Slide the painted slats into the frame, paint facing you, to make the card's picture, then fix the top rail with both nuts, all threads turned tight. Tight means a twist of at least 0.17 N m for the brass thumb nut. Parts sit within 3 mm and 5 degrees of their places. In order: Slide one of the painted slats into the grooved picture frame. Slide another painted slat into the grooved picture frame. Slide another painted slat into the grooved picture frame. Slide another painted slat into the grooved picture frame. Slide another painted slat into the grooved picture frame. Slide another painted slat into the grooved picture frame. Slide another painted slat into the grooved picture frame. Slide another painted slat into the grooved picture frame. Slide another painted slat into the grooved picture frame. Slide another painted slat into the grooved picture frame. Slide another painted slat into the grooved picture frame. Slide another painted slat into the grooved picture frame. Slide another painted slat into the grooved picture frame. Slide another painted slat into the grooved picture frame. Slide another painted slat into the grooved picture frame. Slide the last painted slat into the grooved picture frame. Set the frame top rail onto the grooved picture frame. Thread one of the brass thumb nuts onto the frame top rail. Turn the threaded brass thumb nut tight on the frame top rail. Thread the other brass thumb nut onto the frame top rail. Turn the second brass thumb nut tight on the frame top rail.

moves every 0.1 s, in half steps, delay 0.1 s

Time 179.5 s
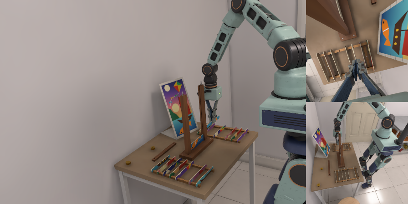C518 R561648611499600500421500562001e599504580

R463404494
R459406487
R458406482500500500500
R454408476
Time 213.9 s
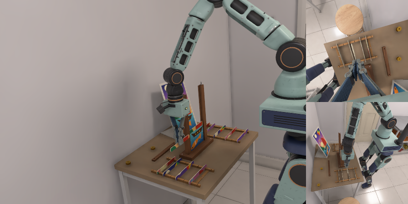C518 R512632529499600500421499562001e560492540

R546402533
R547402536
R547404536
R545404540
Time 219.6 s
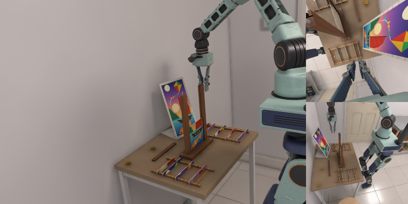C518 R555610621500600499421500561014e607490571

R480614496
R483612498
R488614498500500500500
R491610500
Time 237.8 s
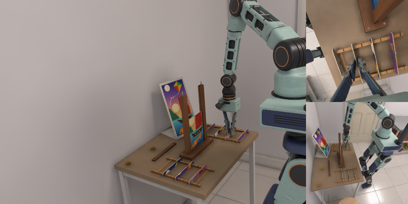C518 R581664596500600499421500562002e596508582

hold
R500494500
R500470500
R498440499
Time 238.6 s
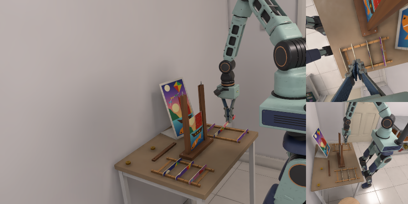C518 R579643595500600500421500562001e604494574

R460402465
R455402460
R454404459
R452406459
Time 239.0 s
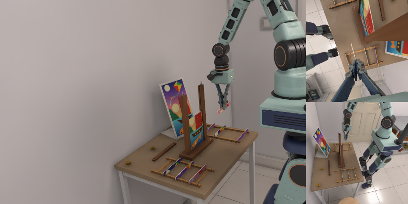C518 R571621587500600500421500562001e608479559

R450404458
R450406458
R444408461
R437412462
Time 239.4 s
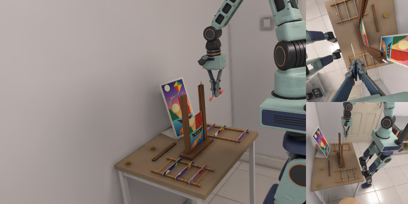C518 R560601578500600500421500562001e610469542

R425418467
R416428471
R412444478
R415462482
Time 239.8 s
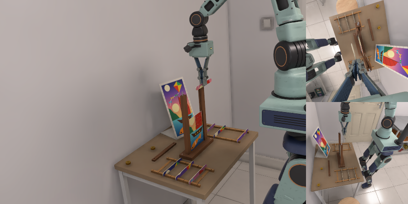C518 R544584572500600500421500562001e608466533

R436486489
R462506495
R483510498
hold
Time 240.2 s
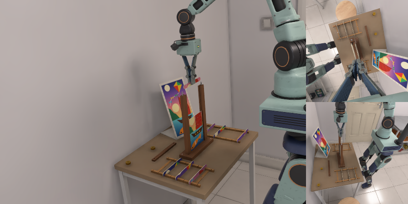C518 R533582570500600499421501562001e602468538

hold
hold
R500522500
R500544500
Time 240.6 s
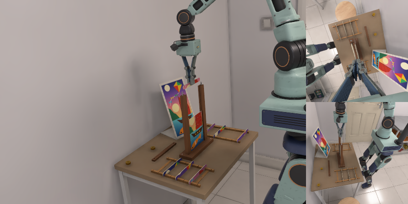C518 R532582569500600500421500562001e602469538

R500550500
R500548500
R500566500
R499590502e470532548
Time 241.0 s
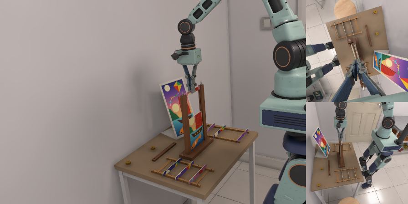C518 R532593569500600499421500562001e599471543

R499604502e464540551
R500602500e460542545
R500580500e465534531
R500552500502500501510e474522518
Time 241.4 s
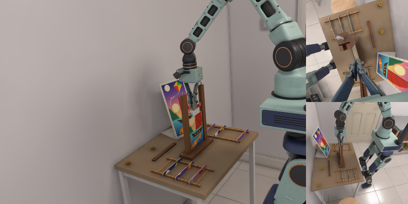C518 R533615569500600499421501562001e591480553

R500524500502500501508
hold
hold
hold
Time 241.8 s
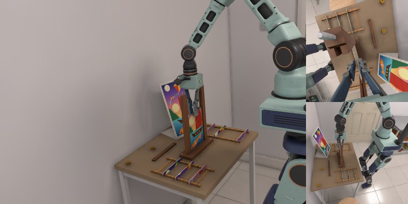C518 R532620569500600499421500562014e588483556

hold
R500474500
R504452497
R514456482
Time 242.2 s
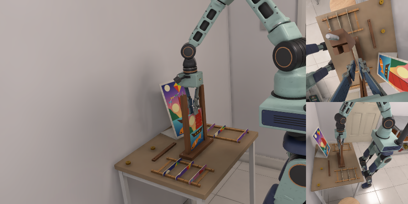C518 R532616569500600500421500562014e589482555

R526478464
R533500438
R539518419
R528536409
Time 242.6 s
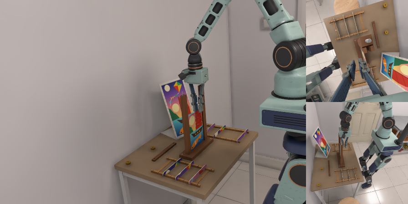C518 R538613559500600500421500562014e593476548

R509548410
R488558412
R474564416
R467568421
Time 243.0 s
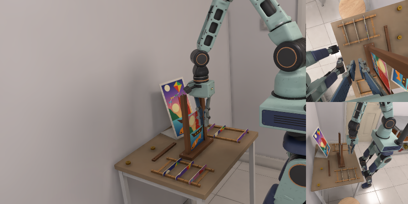C518 R539624540500600500421500562014e585476542

R463568424
R462570426
R464572427
R465572429
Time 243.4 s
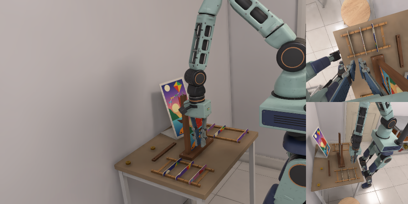C518 R531639524501600500421501562014e564485535

R469572436
R476562451
R485548469
R494526486
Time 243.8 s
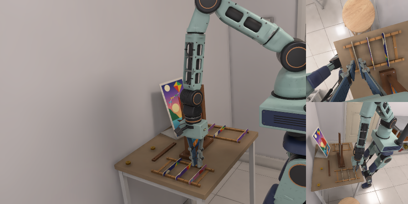C518 R525654512501600500421501562014e547498522

hold
hold
hold
R499516502
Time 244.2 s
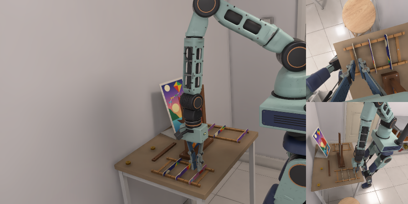C518 R525656511500600500421500562014e545500519

R499534502
R502538501
R500530500
R500516500
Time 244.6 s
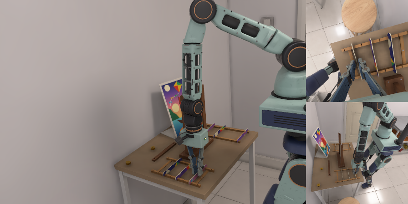C518 R525663511500600500421500562014e541506516

hold
hold
R500500500500500500486
R500500500
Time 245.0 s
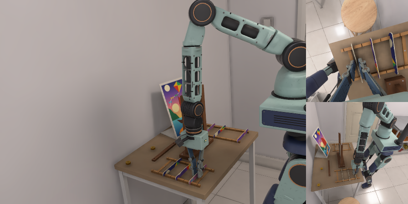C518 R525663511500600500421500562013e540507516

hold
hold
hold
hold
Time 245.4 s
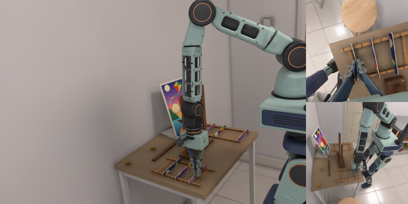C518 R525663511500600500421500562001e540507516

R500496500
R500474500
R502446501
R502420505
R502406513
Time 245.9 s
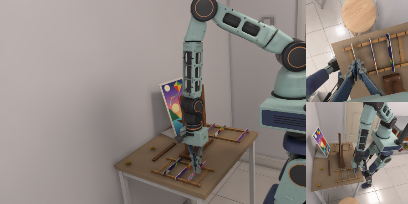C518 R525658511500600500421500562001e544502518

R507402526
R512404538
R516408547
R517412552
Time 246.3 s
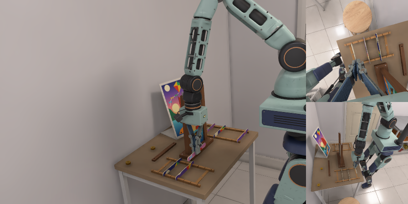C518 R527634517499600500421499562001e565483530

R516412556
R516414556
R517414557
R516416559
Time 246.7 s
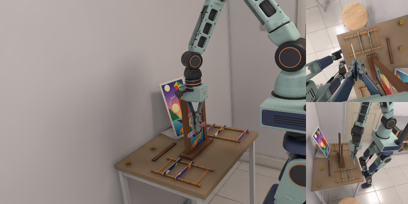C518 R530617527500600500421500562001e580475535

R515414560
R515416562
R512422567
R506426574
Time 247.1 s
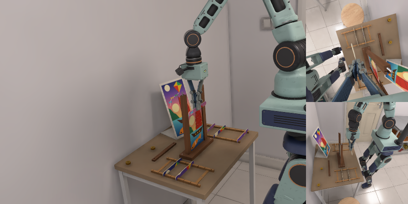C518 R534599540500600500421500562001e596468531

R500432581
R495442586
R491456586
R490470578
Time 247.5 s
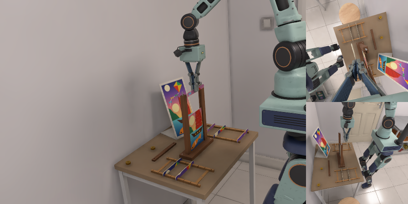C518 R534585557500600499421500562001e602466530

R492490557
R495506531
R498508512
hold
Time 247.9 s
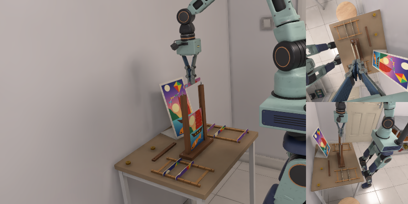C518 R533582569500600499421501562001e601468536

hold
hold
R498522499
R498542499
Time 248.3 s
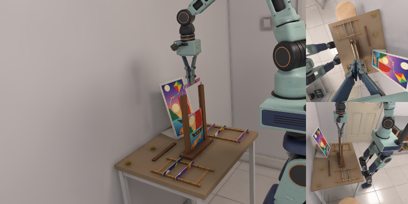C518 R533582569500600500421500562001e601468536

R499548502
R499542502
R500556500e486518531
R500576500e478526541
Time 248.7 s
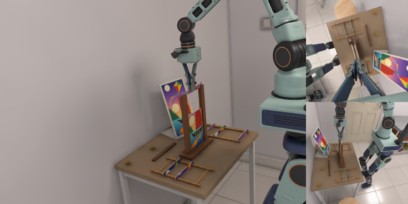C518 R532591569500600499421500562001e599471541

R500590500
R500588500
R498570499
R498544499502500501510
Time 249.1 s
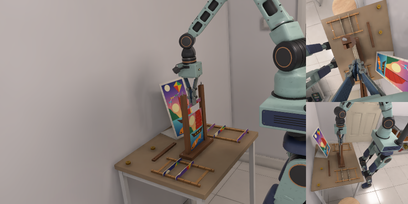C518 R533609569501600499421501562001e592478550

R500520500502500501508
R500506500
hold
hold
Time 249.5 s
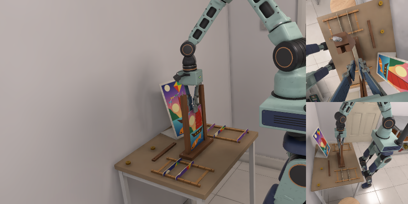C518 R532615569500600500421500562014e589480553

hold
R499466502
R496434507
R488418523
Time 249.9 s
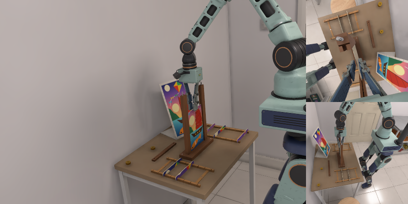C518 R532610570500600500421500562014e590479551

R480424542
R480448555
R489476564
R501510575
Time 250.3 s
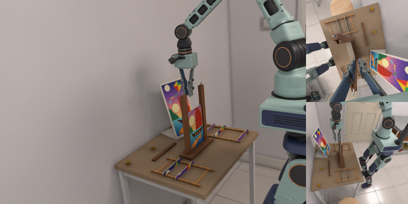C518 R529597579500600500421500562014e595476549

R510538587
R518562585
R524574578
R531582569
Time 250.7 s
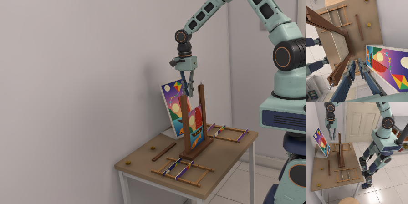C518 R532606597500600499421501562014e594484560

R535588562
R542590554
R548590546
R555592536
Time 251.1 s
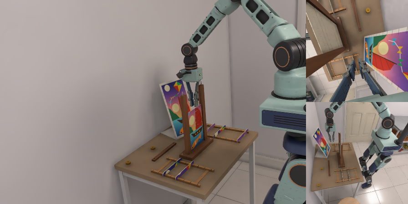C518 R540625609500600499421501562014e593495571

R559592529
R558592522
R552592517
R536580510
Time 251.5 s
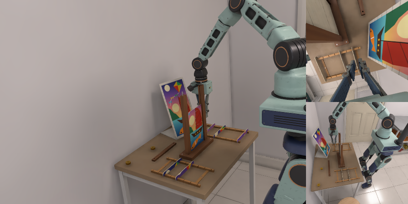C518 R553648615500600499421501562014e596508582

R520562504
R506532501
hold
R500500500
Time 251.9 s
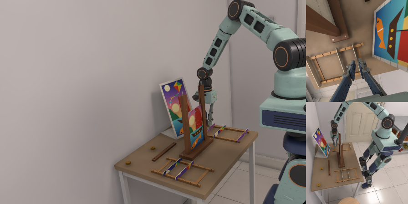C518 R556656616500600500421500562014e595514584

hold
R501502498
R501516498
R500532500
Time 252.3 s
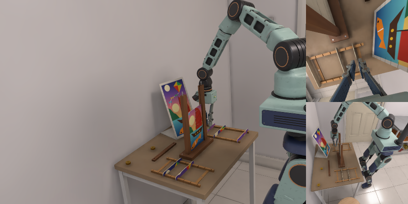C518 R556657616500600500421500562014e595515585

R500538500
R500530500
R500516500
hold
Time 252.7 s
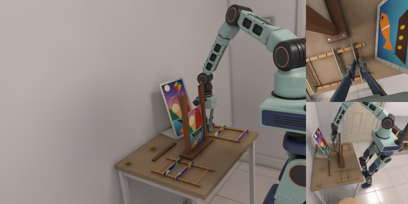C518 R556664616500600500421500562014e593519586

hold
R498500499500500500486
hold
R500500500
hold
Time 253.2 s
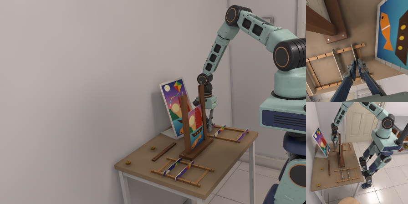C518 R556664616500600500421500562004e593519586

hold
hold
R500494500
R500470500
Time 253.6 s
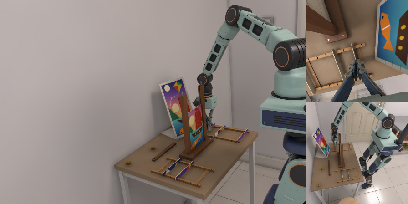C518 R556663616500600500421500562001e593519586

R498440499
R496410498
R492396494
R482392488
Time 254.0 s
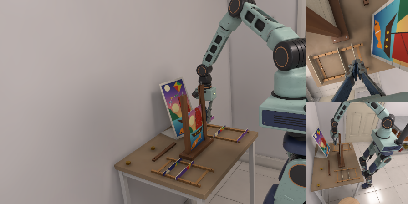C518 R555649615500600500421499562001e596510583

R471392482
R466394475e513442462
R462396469
R462402464
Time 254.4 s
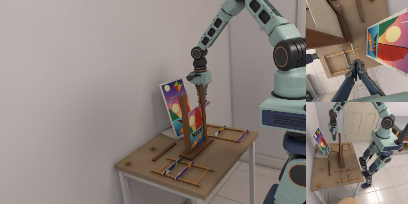C518 R548623610500600501421500562001e600492572

R459400458
R458402455
R460406452
R459408444
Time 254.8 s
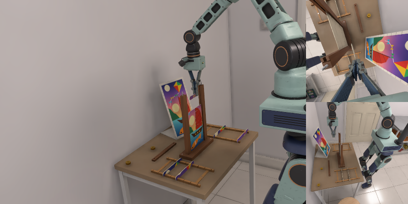C518 R539602601500600500421500562001e600482560

R463412437
R471424426
R480436414
R489452406
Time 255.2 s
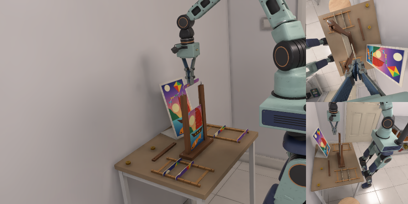C518 R533585585500600500421500562001e601473547

R496468410
R499490434
R500508462
R500510484
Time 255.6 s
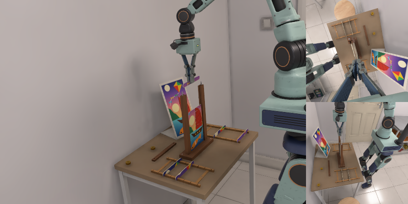C518 R532581571500600501421500562001e602468538

R500504496
hold
hold
R500520500
R500540500
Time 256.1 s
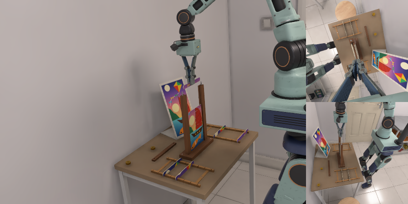C518 R532582569500600500421500562001e602468537

R500544500
R498538499
R500544500
R500558500
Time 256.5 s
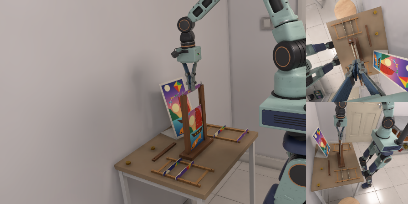C518 R532591569500600500421500562001e598471543

R500574500
R500576500
R500562500
R500540500500500500510
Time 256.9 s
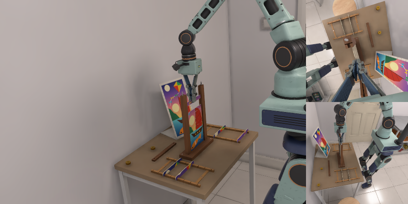C518 R532605569501600499421501562001e594476549

R498518499500500500508
hold
hold
R502500501
